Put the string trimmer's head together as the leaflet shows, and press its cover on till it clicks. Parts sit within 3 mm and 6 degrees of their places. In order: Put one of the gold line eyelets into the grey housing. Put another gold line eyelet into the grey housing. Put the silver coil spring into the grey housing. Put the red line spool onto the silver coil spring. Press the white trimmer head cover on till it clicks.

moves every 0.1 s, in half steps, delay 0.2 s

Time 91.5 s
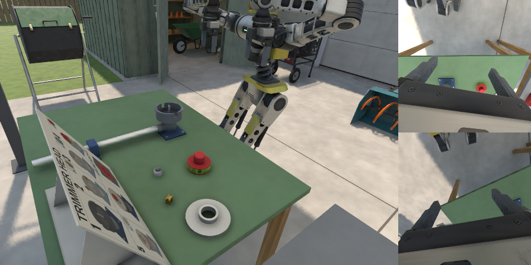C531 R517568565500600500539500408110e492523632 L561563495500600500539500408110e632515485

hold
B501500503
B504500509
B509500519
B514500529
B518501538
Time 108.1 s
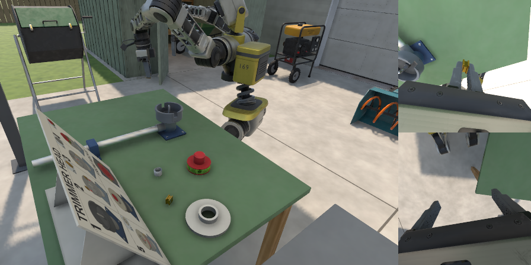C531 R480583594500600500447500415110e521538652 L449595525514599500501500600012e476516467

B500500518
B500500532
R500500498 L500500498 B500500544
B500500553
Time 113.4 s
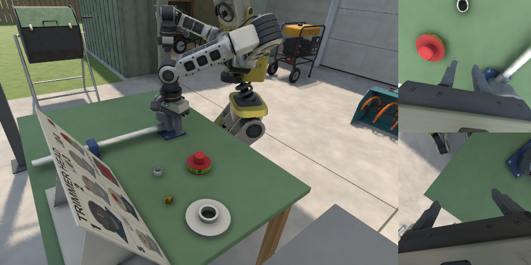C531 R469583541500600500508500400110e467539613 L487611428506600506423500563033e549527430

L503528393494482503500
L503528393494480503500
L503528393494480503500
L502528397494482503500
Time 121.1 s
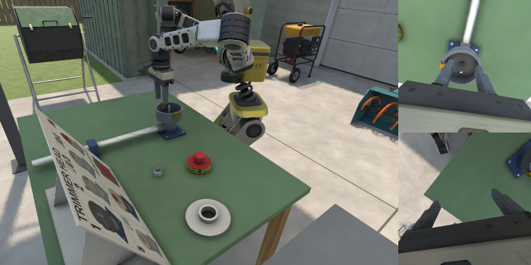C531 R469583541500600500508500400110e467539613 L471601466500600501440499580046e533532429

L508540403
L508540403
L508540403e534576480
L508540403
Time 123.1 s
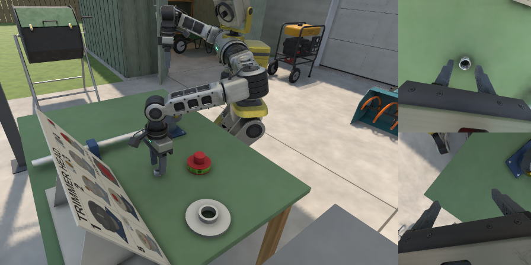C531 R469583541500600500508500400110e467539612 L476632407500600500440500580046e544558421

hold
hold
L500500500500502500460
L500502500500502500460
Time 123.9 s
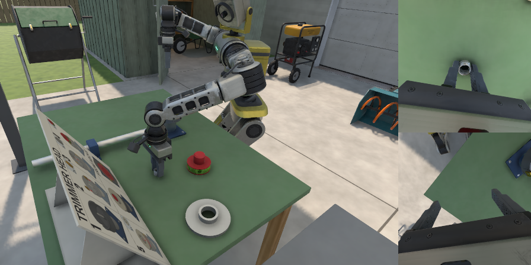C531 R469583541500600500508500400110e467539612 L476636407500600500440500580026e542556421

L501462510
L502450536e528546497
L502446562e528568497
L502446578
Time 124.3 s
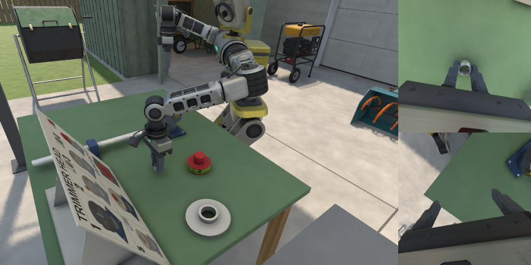C531 R469583541500600500508500400110e467539612 L476629410500600500440500580026e546561420

L505450588
L504452594
L504454594
L504454594
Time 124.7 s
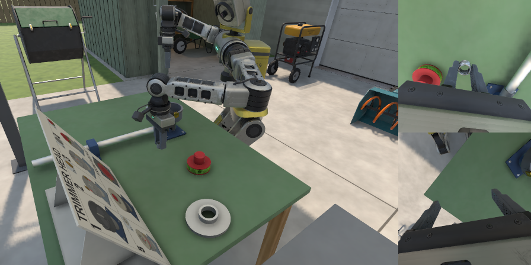C531 R469583541500600500508500400110e467538612 L476619426500600500440500580026e548568420

L502454594
L502454594e473414511
L502454596e468418517
L502458598e462418524
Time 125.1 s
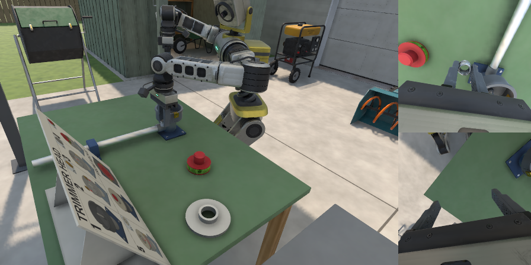C531 R469583541500600500508500400110e467538612 L476609446500600499440501580026e545554421

L502462596e459422530
L501474590e457432533
L502490580e457446533
L502512554e466470524
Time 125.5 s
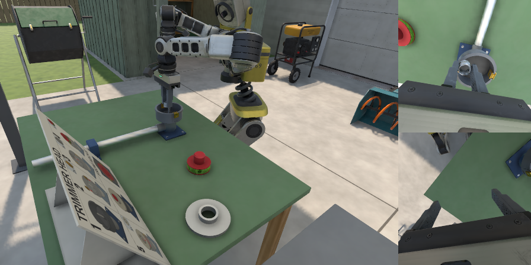C531 R469583541500600500508500400110e467538612 L477600467500600499440501580026e537536426

L501526528e477492510
L499520510e488502503
Le496502500
hold
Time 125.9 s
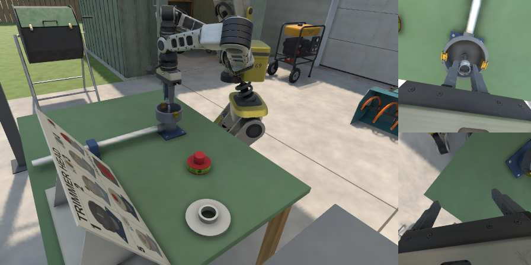C531 R469583541500600500508500400110e467538612 L477602476500600500440500580026e530529431

hold
L502514500
L502526500
L502538500
L502546498
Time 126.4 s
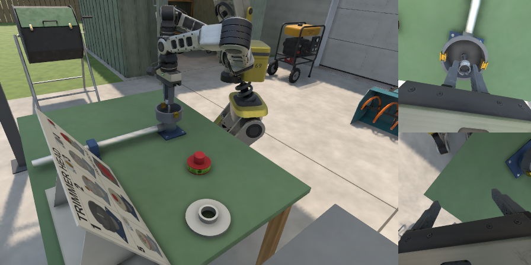C531 R469583541500600500508500400110e467538612 L477604476500600500440500580026e529529430

L500542500
L500534500
L500528500
L500522500
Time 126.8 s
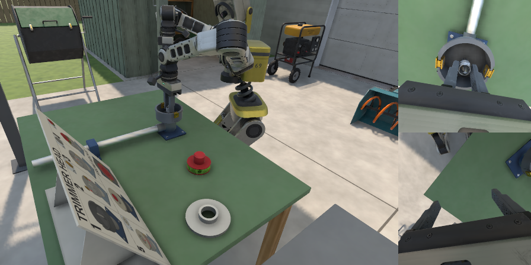C531 R469583541500600500508500400110e467538613 L478613476500600500440500580026e526531430

L500512500
hold
hold
hold
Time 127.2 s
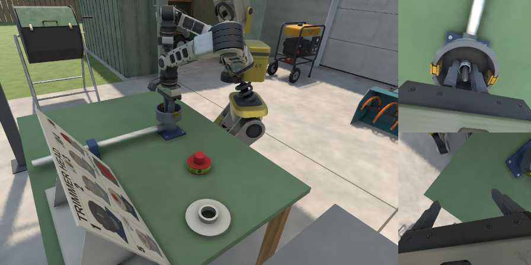C531 R469583541500600500508500400110e467538613 L477617476500600500440500580026e524532431

Le492474517
Le491452531
Le485432546
Le488450537
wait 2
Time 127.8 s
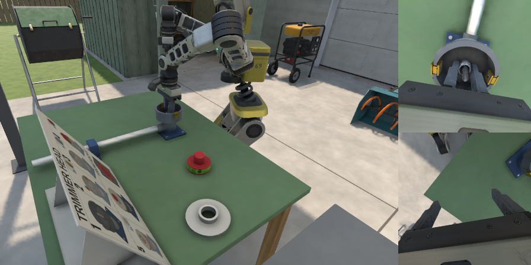C531 R469583541500600500508500400110e467539612 L478617476500600500440500580026e523525435

hold
L500502500498500500512
hold
hold
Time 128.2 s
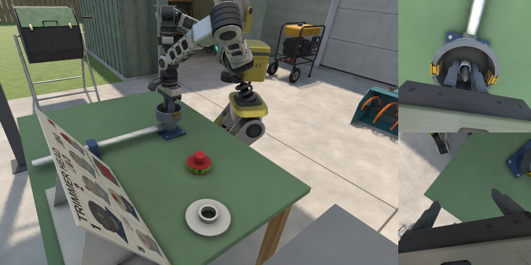C531 R469583541500600500508500400110e467538613 L478617476500600500440500580026e522521438

hold
hold
L500486500
L500468500
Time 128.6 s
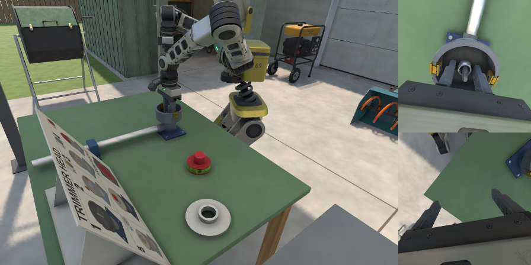C531 R469583541500600500508500400110e467538613 L478618476500600499440501580038e522521438

L500444498
L501424494500500500522
L515428470
L534454440
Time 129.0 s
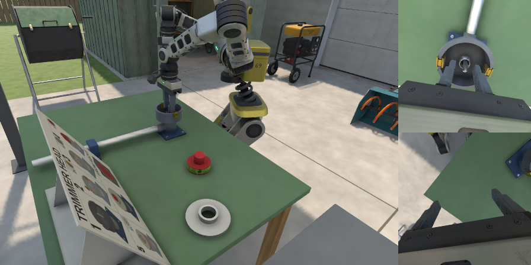C531 R469583541500600500508500400110e467538613 L478606476500600499440500580043e529518437

L546486419
L549512411500500498500
L549526413
L548530417e575512502
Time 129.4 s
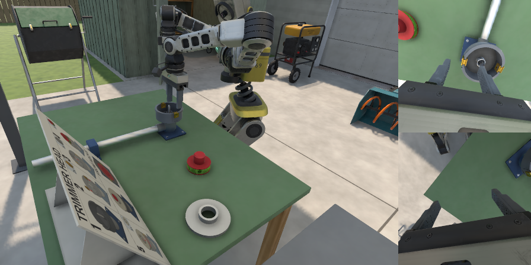C531 R469583541500600500508500400110e467538613 L485600463499600500440500580060e544525431

L548530415
L549528413
L549528411
L549530413
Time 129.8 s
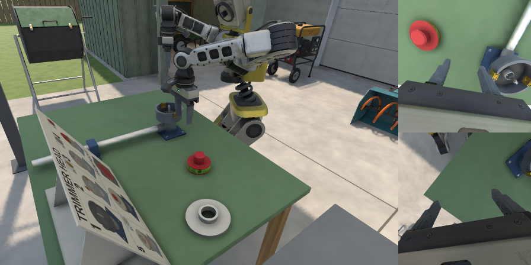C531 R469583541500600500508500400110e467538613 L497607442500600500440500580060e564529431

L548530417
L544530421
L536532438
L520532464
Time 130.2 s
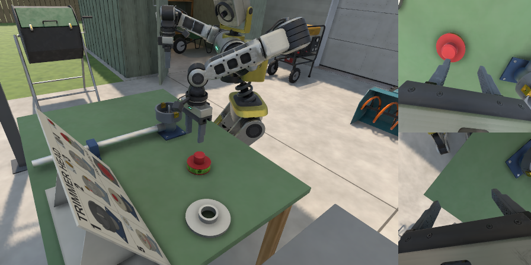C531 R469583541500600500508500400110e467538613 L506613425500600500440500580060e570527434

L508524483
L503512494
hold
hold
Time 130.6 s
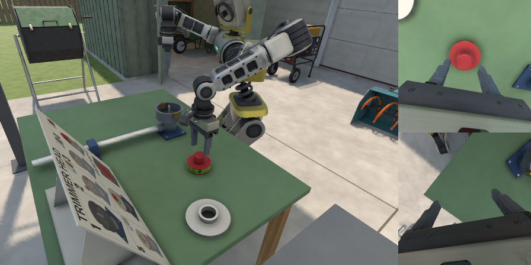C531 R469583541500600500508500400110e467538613 L510619418500600500440500580060e571528434

hold
L500512500
L498524500
L498532500
L498536502
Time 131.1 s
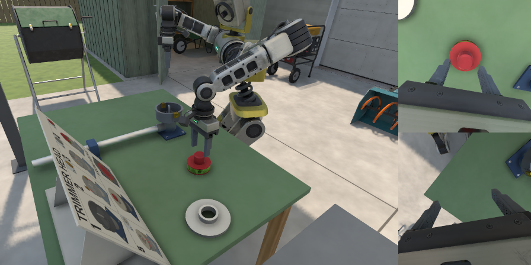C531 R469583541500600500508500400110e467538613 L510620418500600499440501580060e570529433

L500532502
L500524500
L500512500
L500504500
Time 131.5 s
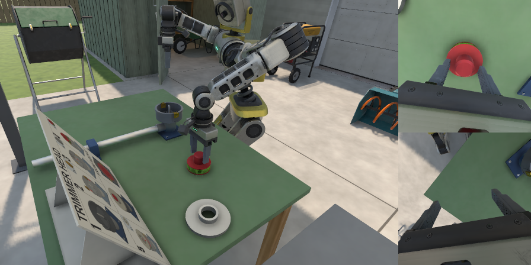C531 R469583541500600500508500400110e467538613 L510627418501600500440501580060e568531431

hold
L500500500500500500460
L500500500502500500460
L500500500502500500460
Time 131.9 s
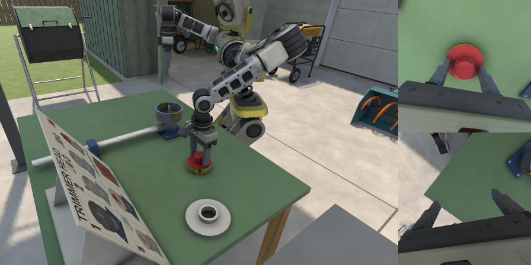C531 R469583541500600500508500400110e467538613 L510629418500600500440501580060e567532430

L500500500500500500490
L500498500500500500490
L500482500500500500490
L498460500
L493434511
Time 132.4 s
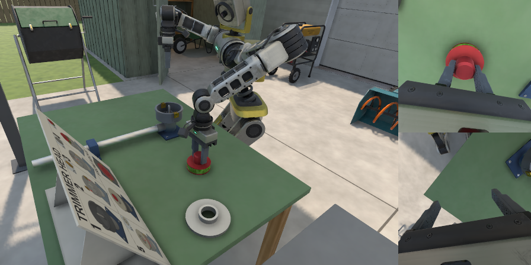C531 R469583541500600500508500400110e467538613 L510629418500600500440500580039e567532430

L488418521
L478416538
L469422555
L463436568e492494501
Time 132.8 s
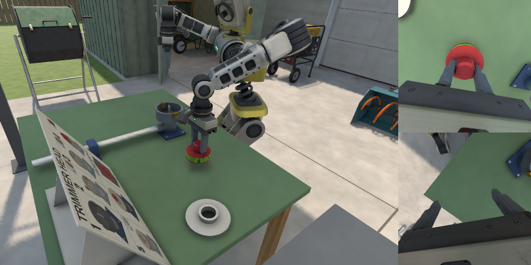C531 R469583541500600500508500400110e467538612 L508616421500600500440500580039e571527434

L458450577
L452464583
L450472585
L451478589
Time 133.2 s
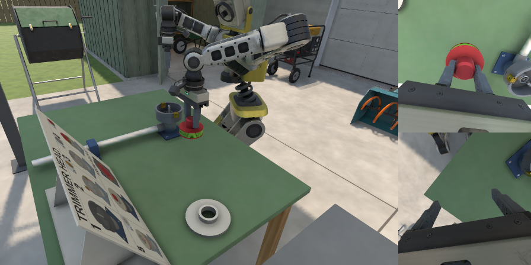C531 R469583541500600500508500400110e467538612 L500601435501600500440501580039e569525435

L451480589
L449480588e422480502
L449482588
L450486585
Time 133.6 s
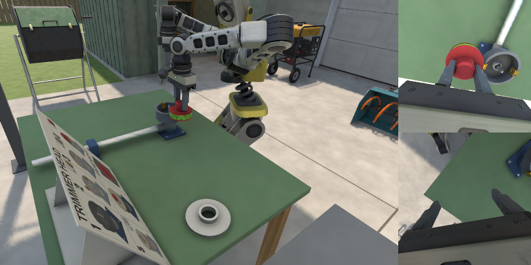C531 R469583541500600500508500400110e467538612 L488595456501600499440501580039e551524432

L454492577
L467506556
L481516532
L491512513
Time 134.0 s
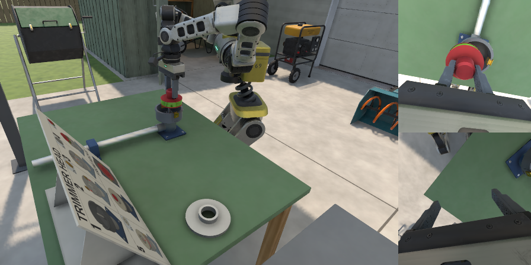C531 R469583541500600500508500400110e467539612 L480593472501600499440501580039e538516438

L496504502
hold
hold
hold
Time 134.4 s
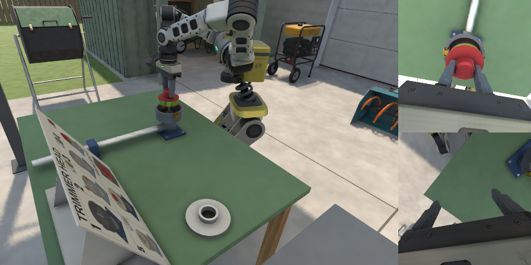C531 R469583541500600500508500400110e467539612 L477595476500600500440500580039e533514440

L500510500
L502522500
L502532500
L500538500
L500536500
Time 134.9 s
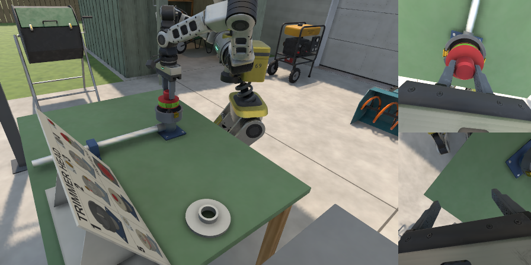C531 R469583541500600500508500400110e467539612 L477599476501600500440500580039e532515440

L500530500
L500524500
L500520500
hold
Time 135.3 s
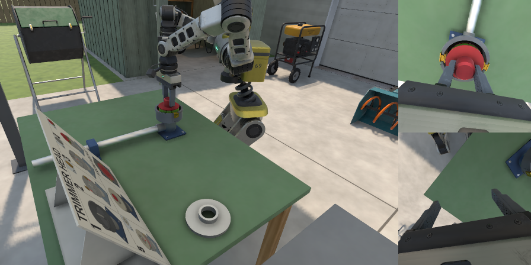C531 R469583541500600500508500400110e467539612 L477606476501600500440500580039e529516440

hold
hold
hold
L500500500500500500515
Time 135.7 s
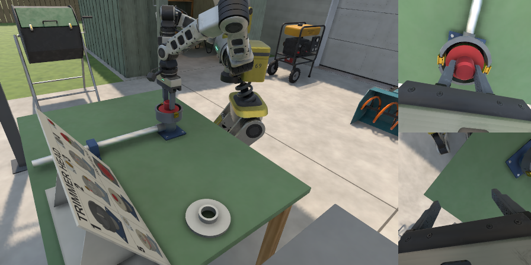C531 R469583541500600500508500400110e467539613 L477608476500600500440500580039e527516440

hold
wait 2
L500498500
L500480500
L502460496500500502520
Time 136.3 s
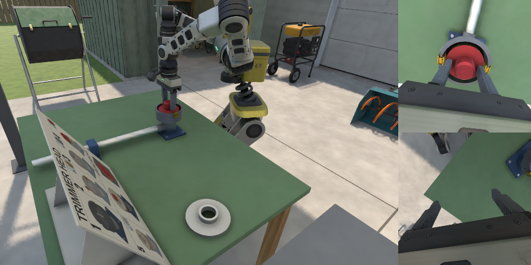C531 R469583541500600500508500400110e467539612 L477608476500600500440500580054e527516440

L508444479
L516440456
L523464429
L531496408498500498500
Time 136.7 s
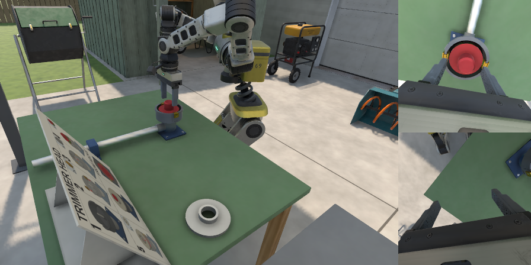C531 R469583541500600500508500400110e467539613 L478600474499600500440499580074e534516439

L534518402
L536526402
L536528402
L534528402
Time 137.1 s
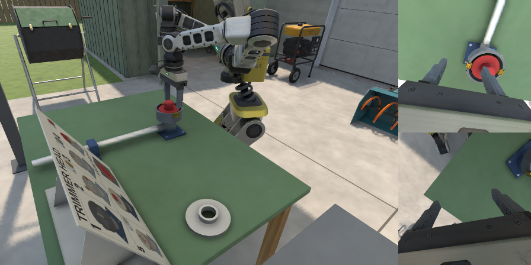C531 R469583541500600500508500400110e467539613 L484597457499600500440500580074e550525431

L534528400
L534528400
L536528400
L536528400
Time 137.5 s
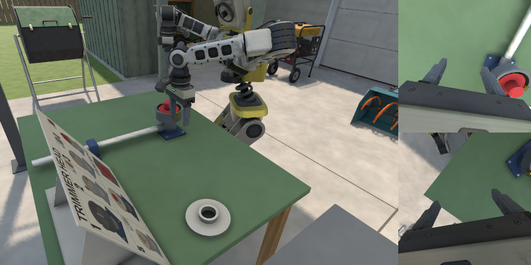C531 R469583541500600500508500400110e467539613 L492604433500600500440500580074e563530430

L534528402
L534528402
L534528400
L534526400
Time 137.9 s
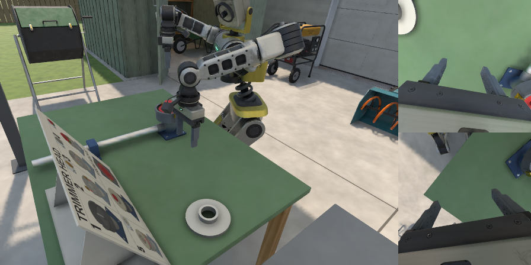C531 R469583541500600500508500400110e467539613 L499609414500600500440500580074e565531431

L534526402
L532528404
L532528402
L534528402
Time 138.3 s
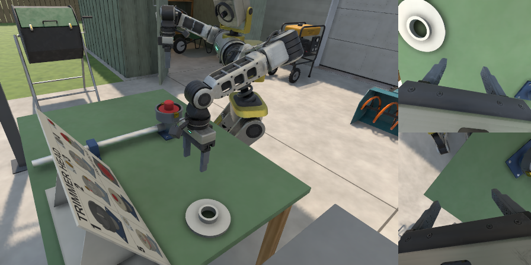C531 R469583541500600500508500400110e467539613 L507615392500600500440500580074e565536428

L533530408
L528532419
L518532444
L509530469
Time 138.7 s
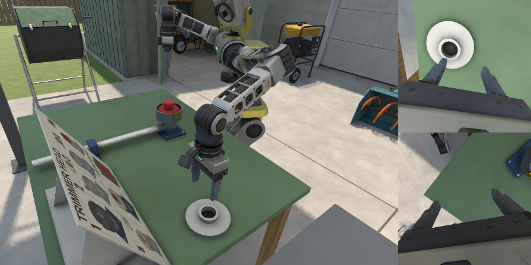C531 R469583541500600500508500400110e467539613 L514621372500600500440500580074e559545424

L503518488
hold
L500500500
hold
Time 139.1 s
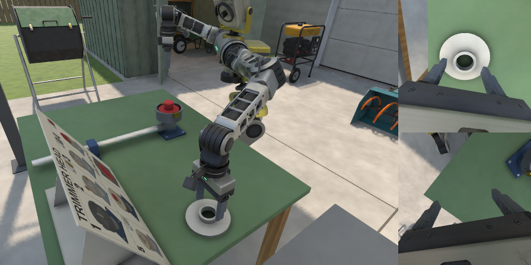C531 R469583541500600500508500400110e467539613 L517627363500600500440500580074e555553422

L500502500
L500514500
L500528500
L500534500502500500500
L500530502
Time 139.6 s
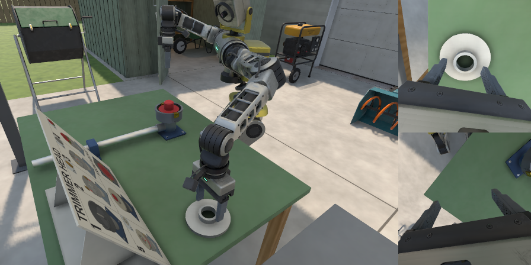C531 R469583541500600500508500400110e467539612 L517629363500600499440500580074e555553421

L500518500
hold
L500500500
L500498500500500500460
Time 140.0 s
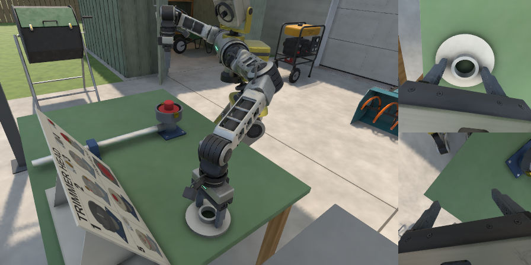C531 R469583541500600500508500400110e467539612 L517635364500600500440500580074e553556421

L500500500500500500460
L500500500500500500460
L500502500500500500490
L500498500500500500490
